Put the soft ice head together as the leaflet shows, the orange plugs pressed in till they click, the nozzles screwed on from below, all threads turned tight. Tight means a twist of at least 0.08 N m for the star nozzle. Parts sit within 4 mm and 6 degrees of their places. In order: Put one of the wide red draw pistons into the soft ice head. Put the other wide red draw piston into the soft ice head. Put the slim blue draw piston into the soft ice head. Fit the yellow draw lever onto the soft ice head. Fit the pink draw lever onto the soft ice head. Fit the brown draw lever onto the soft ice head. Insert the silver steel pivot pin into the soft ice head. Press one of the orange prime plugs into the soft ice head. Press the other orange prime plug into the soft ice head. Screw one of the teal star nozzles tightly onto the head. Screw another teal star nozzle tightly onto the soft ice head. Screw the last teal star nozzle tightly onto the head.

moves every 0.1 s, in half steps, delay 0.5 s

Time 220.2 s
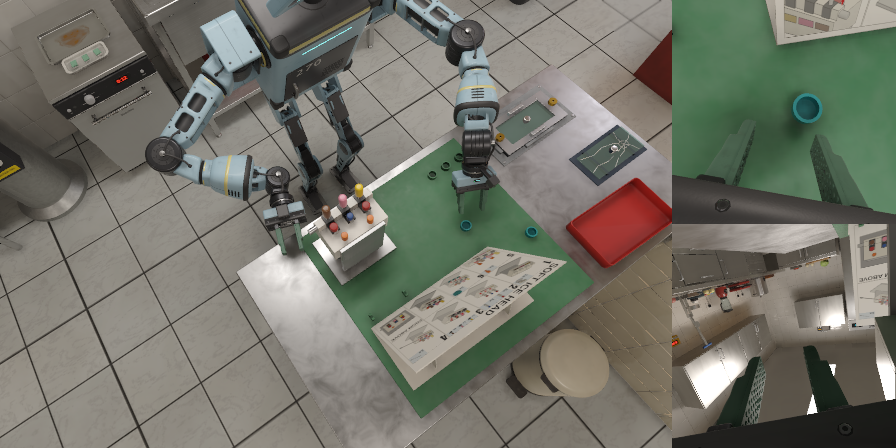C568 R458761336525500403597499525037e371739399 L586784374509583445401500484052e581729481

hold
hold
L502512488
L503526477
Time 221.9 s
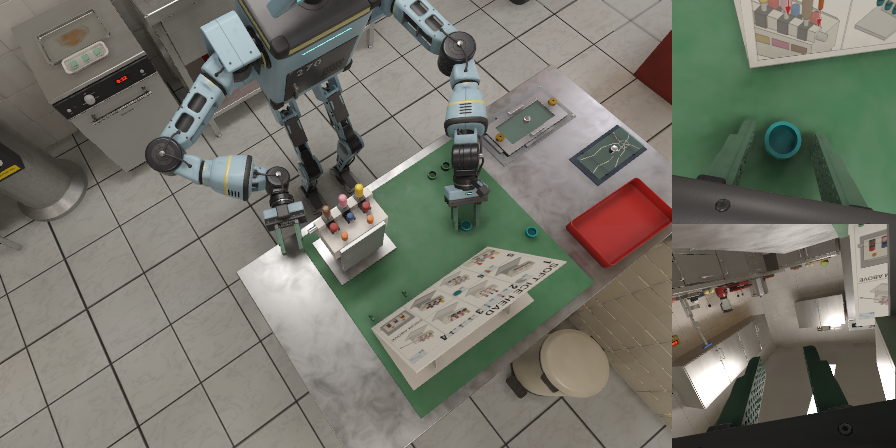C568 R458760336525500403597499525037e371739399 L583791364510574434401500485045e575735476

R511508566500494500500
R516512591500488500500 L500500500
R521512597500486500500 L497496500
R534516598500482500500 L486474501500506500500
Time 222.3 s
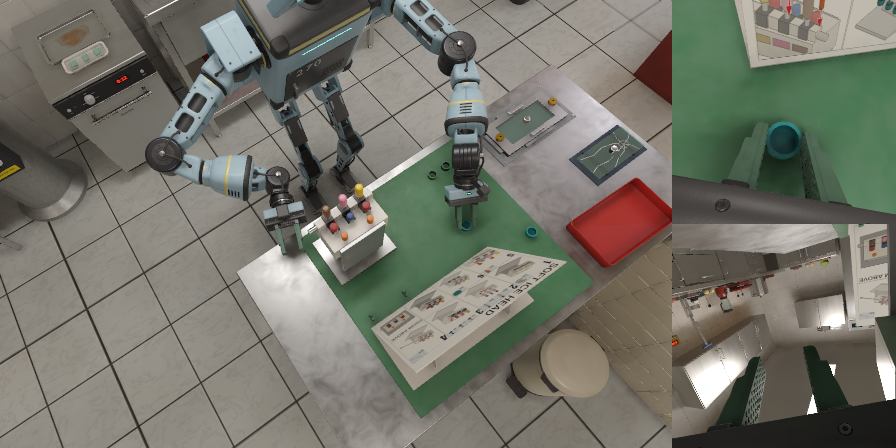C568 R458761336525500403597499525037e371739399 L583791364510574434401500485031e575735476

R552518592500480500500e523524491 L471450504500514500500
R571518577500478500500e546530481 L441442511500528500500
R588516557498478499500e559536479 L417450519500538500500
R600518539500476500500e567536478 L401454522500546500500
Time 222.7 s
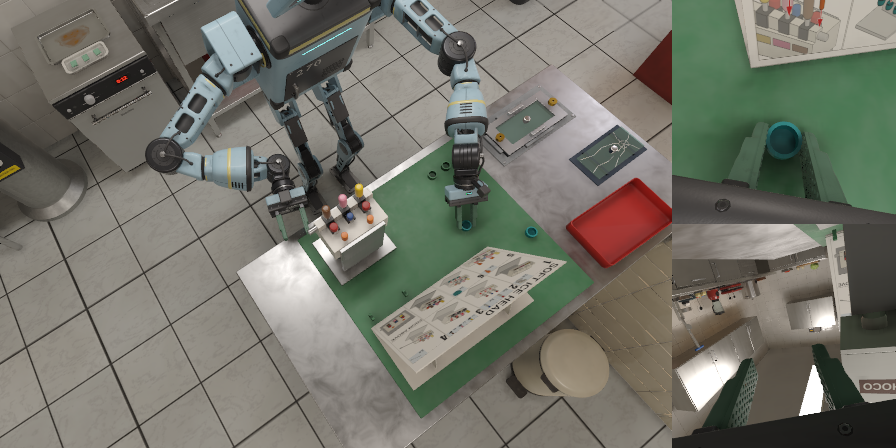C568 R461763353532500405595499532052e370742400 L583790364510574434401500485031e575735476

R605516527500476500500e572530479 L398452523500550500500
R606516522500478500500e573526480 L397456524502552501500
R607514521500478500500e576524483 L399452525502554501500
R605514524500480500500e575522487 L400454527502554501500
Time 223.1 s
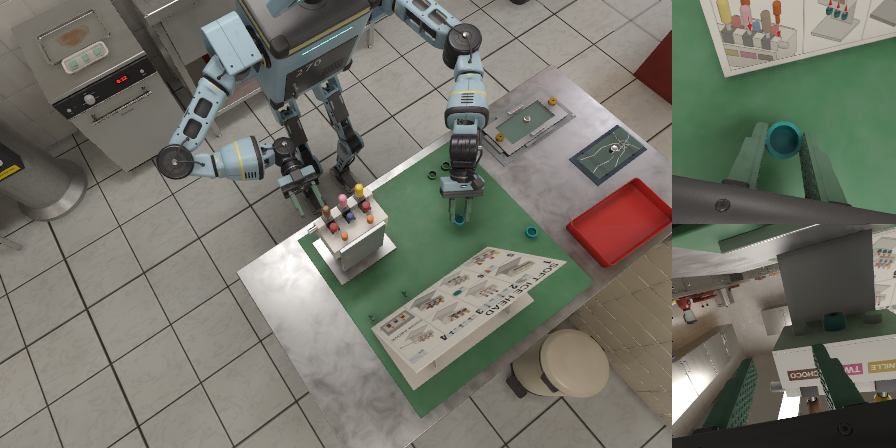C568 R476767370546500411589499546052e379748397 L571780367498574433400500503031e580729479

R603514525500482500500e577520491 L402456525500550500500
R599508522500484500500e579516495 L408458523499542502500
R591510515499488502500e575514497 L421472520502532501500
R572506497e560506500 L442494514500522500500
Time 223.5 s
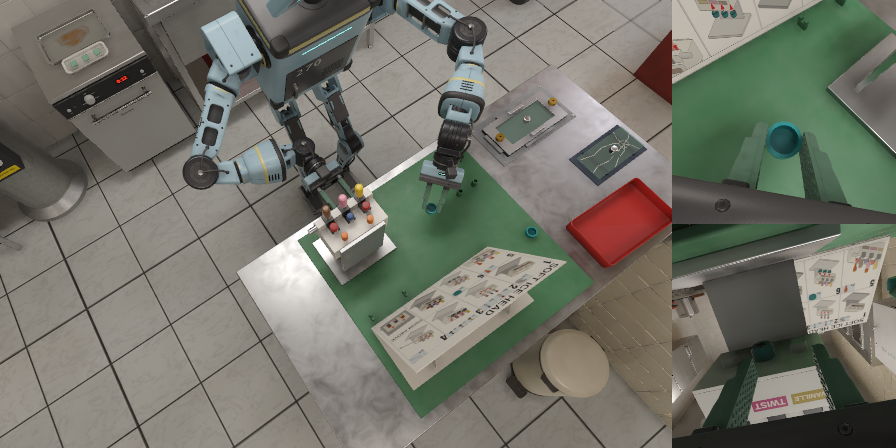C568 R499770375560500420580499560052e395754393 L549769372474574439408501540031e581727481

R551502482e540498499 L458512510500514500500
R525500482 L479516506500508500500
hold
hold
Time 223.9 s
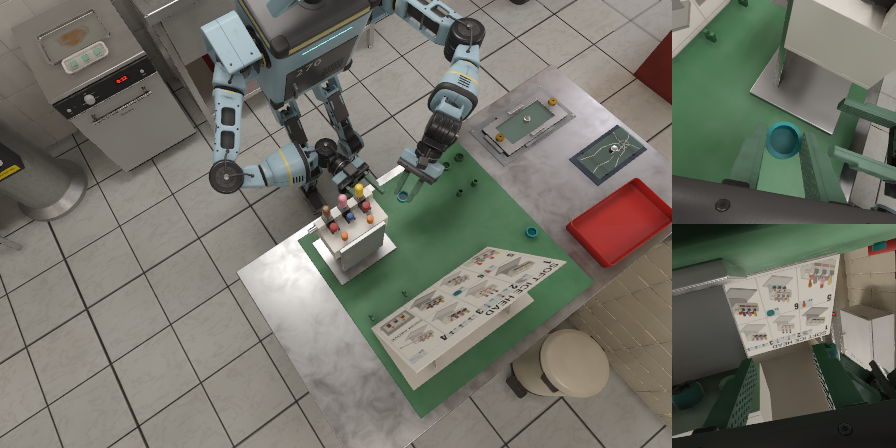C568 R520772379569500428572500569052e412758392 L530761377456574450425500567031e578726478

hold
L504516501
R500500500 L507532501
L504538501
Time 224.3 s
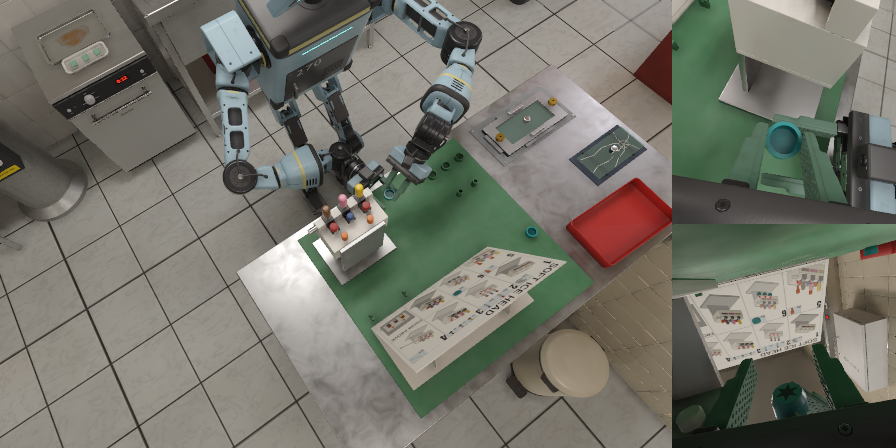C568 R527773376570500428572500570052e418758392 L524763378452574453431501572031e577727476

L503532500
L500520500
hold
hold
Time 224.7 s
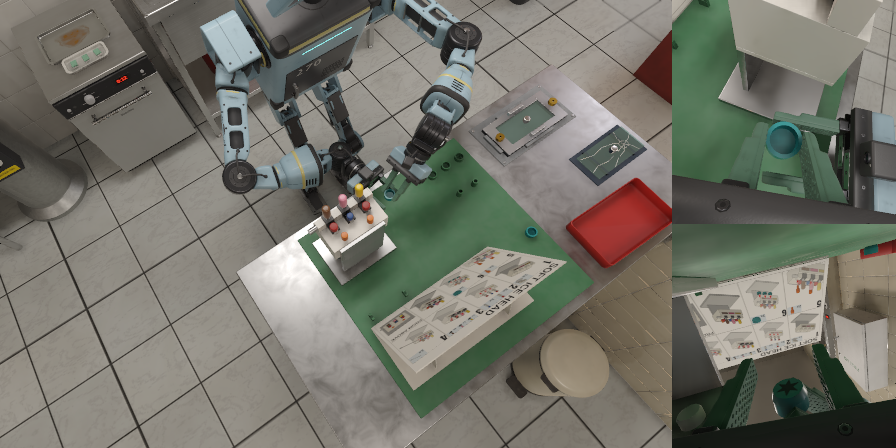C568 R527773377570500428572500570052e418758392 L525766379452574453431500572031e577729477

R500500500500500500460
R500500500500500500460
R500500500500500500460
R498500499500500500469
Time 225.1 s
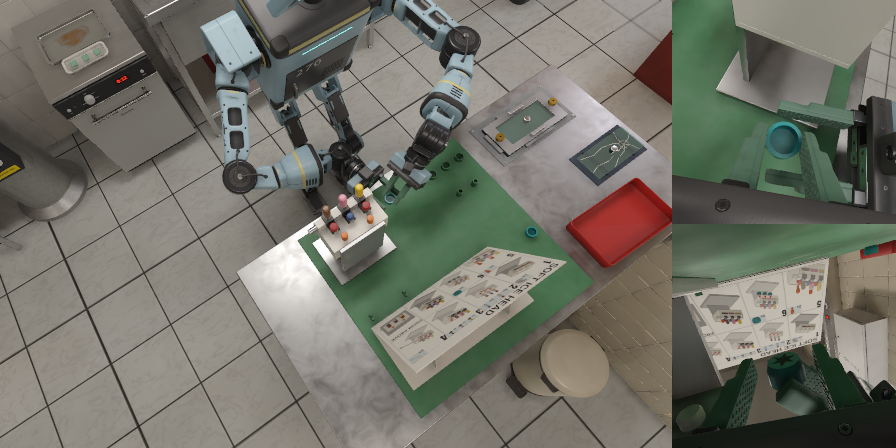C568 R527773377570500428572500570052e418758392 L525771378452574453430501572031e577731477

hold
hold
L502500501500500500514
hold
hold
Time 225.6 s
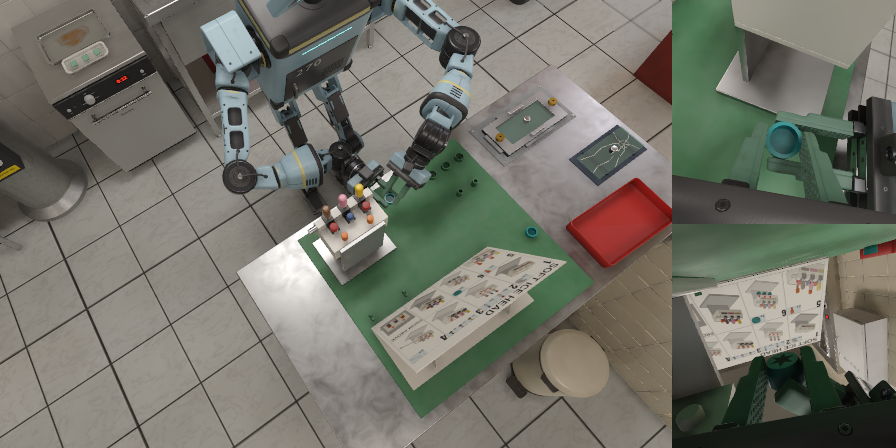C568 R527773377570500428572500570031e418758392 L525771378452574453430501572031e577731477

hold
hold
hold
L511484509
L520468519e523478519
